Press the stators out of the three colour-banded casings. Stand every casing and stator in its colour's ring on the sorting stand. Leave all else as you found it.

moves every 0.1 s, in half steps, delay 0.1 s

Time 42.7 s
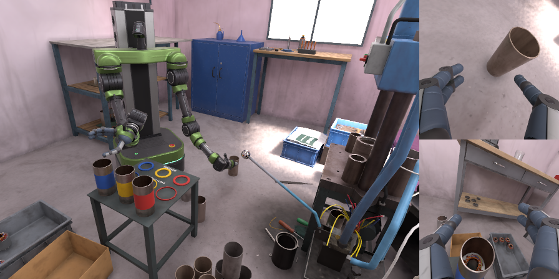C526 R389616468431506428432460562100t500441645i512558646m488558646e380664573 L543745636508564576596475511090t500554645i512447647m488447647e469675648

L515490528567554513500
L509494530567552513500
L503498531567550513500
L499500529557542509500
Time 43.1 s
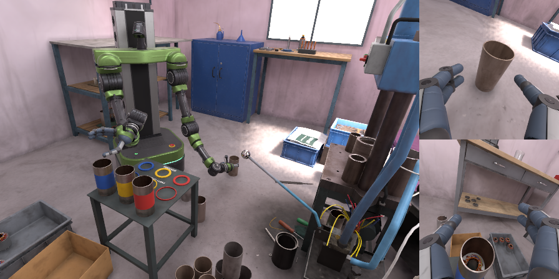C526 R389616468431506428432460562100t500441645i512558646m488558646e380664573 L546743640530534589595484474090t500554645i512447647m488447647e468675648

L496502524546534506500
L495502515528522504500
hold
L499498503506504501500
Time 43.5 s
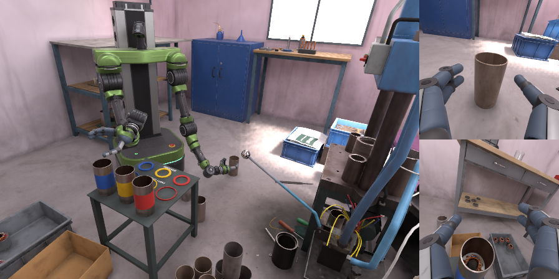C526 R389616468431506428432460562100t500441645i512558646m488558646e380664573 L546743644547510588588499453090t500554645i512447647m488447647e465677651

hold
hold
hold
L511508521
L525516543
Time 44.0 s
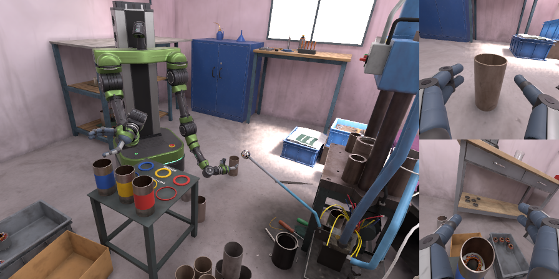C526 R389616468431505428432460562100t500441645i512558646m488558646e380664573 L546742645549508587587500451090t500554645i512447647m488447647e464677652

L537522567
L542520578t500495500i500504500m500504500
L540516579t500487500i500512500m500512500
L537512574i500512500m500512500
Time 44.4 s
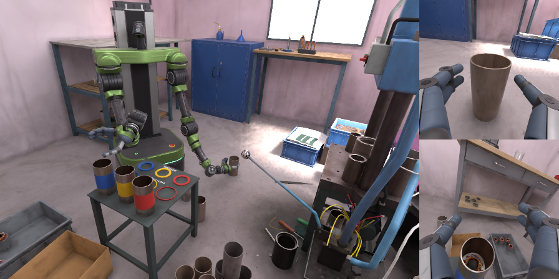C526 R389616468431505428432460562100t500441645i512558646m488558646e380664573 L551745653549508587587500451089t500554645i512448647m488448647e467677653

L531508561t500489500i500511500m500511500
L525506551t500493500i500503500m500503500
L516502533t500481497i500511499m500511499
Lt500470493i500520497m500520497
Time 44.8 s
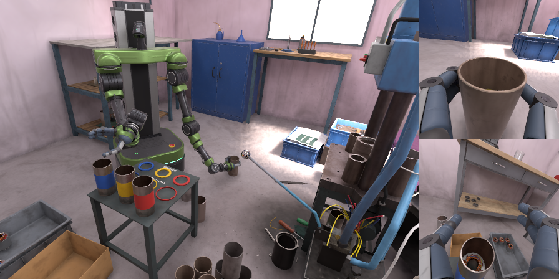C526 R389616468431505428432460562100t500441645i512558646m488558646e380664573 L557747663549508587587500451065t500542645i512460647m488460647e469677657

Lt500475494i500517497m500517497
Lt500505502i500501501m500501501
Lt500498501i500501501m500502501
Lt500484496i500511498m500512498
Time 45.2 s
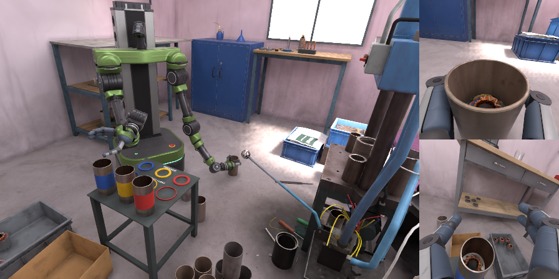C526 R389616468431505428432460562100t500441645i512558646m488558646e380664573 L559747665548508587587500451040t500529643i512472645m488471645e470677658

Lt500467488i500523493m500523493
Lt500466486i500524492m500524492
Li500521494
Lt500470488i500519495
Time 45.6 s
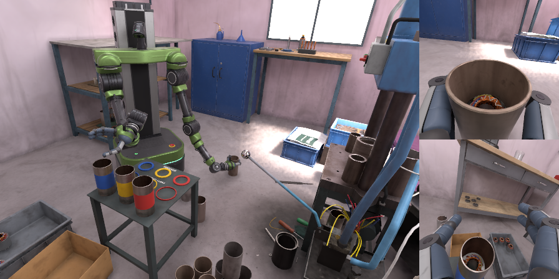C526 R389616468431505428432460562100t500441645i512558646m488558646e380664573 L559747666548508587588500452034t500527643i512476644m488475644e470677658

hold
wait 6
L496494498
L496486498
L496472498
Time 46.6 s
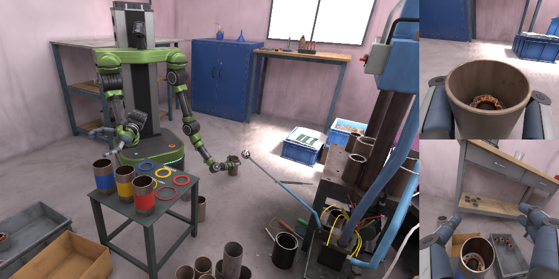C526 R389616468431505428432460562100t500441645i512558646m488558646e380664573 L558747666548509587587500452034t500527643i512476644m488475644e470677658

L498456504500500500500
L500442531502492499500
L501440566504484500500
L496446599508474502500
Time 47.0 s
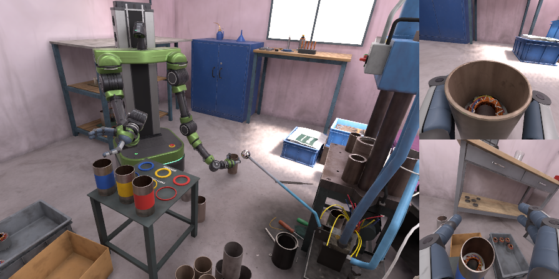C526 R389616468431505428432460562100t500441645i512558646m488558646e380664572 L558742668547507588588501453033t500527643i512477643m488476644e464679662

L490458620508470502500
L485466627508468502500
L480474630508468502500
L475476629507466500500
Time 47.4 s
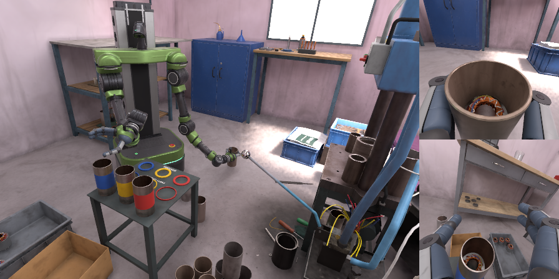C526 R389616468431505428432460562100t500441645i512558646m488558646e380664573 L556736687532502595595503468033t500527643i512477643m488476644e461681668

L468478631504466500500
L465480628503466498500
L462480628503468498500
L459482627502468496500
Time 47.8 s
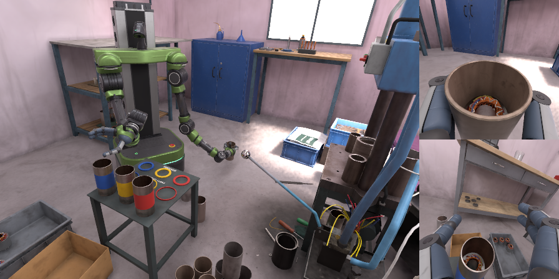C526 R389616468431505428432460562100t500441645i512558646m488558646e380664573 L551734708514497599599504486033t500527643i512477643m488476644e460681671

L456482626499470494500
L456484626496472490500
L457486628495476489500
L463494629493480485500
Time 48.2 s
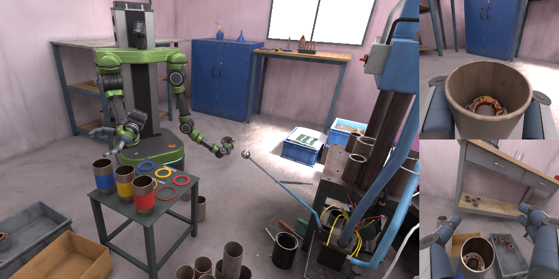C526 R389616468431505428432460562100t500441645i512558646m488558646e380664573 L544733728497496600600500503033t500527643i512477643m488476644e460681675

L466498630492484486500
L468508631488488489500
L470514630486490492500
L465522628485492498500
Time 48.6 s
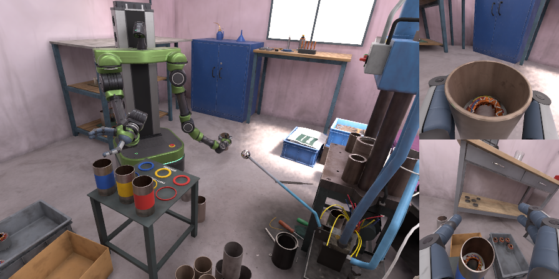C526 R389616468431505428432460562100t500441645i512558646m488558646e380664573 L539733747489499599599495511033t500526643i512477643m488476644e461681679

L460526621483492503500
L454526607485492507500
L457524586486492508500
L469524557
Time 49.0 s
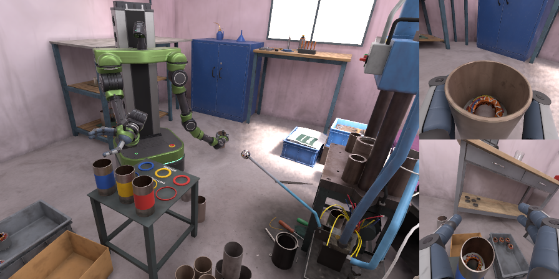C526 R389616468431505428432460562100t500441645i512558646m488558646e380664573 L532739768484505599599498517033t500526643i512477643m488476644e463680684

L485530528
L496528512
L502524503
L501518502
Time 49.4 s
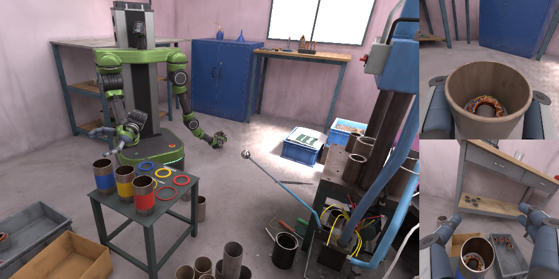C526 R389616468431505428432460562100t500441645i512558646m488558646e380664573 L529744773482506598598500518033t500526643i512477643m488476644e467679688

L501516502t500478492i500514497m500515496
L501510502t500492498i500505499m500505499
Lt500501500i500499500m500499500
Lt500502500i500498500m500498500
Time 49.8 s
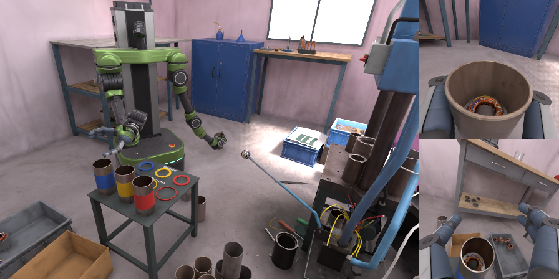C526 R389616468431505428432460562100t500441645i512558646m488558646e380664573 L529746774482506598598500518035t500528643i512476643m488475644e471677690

Lt500502500i500497500m500498500
Lt500503500i500497500m500497500
Lt500513501i500485502m500486501
Lt500525501i500473502m500474501
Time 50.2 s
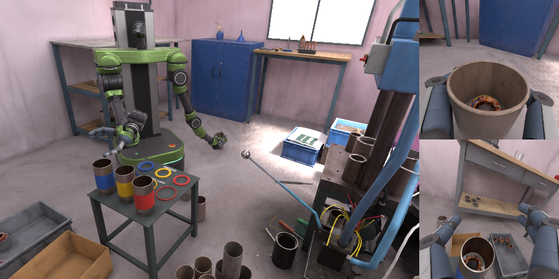C526 R389616468431505428432460562100t500441645i512558646m488558646e380664573 L529746774482507598598500518044t500532643i512472644m488470645e472677690

Lt500526501i500469501m500471500
Lt500513501i500483501m500484501
Li500496500m500497500
Lt500497501i500504501m500504501
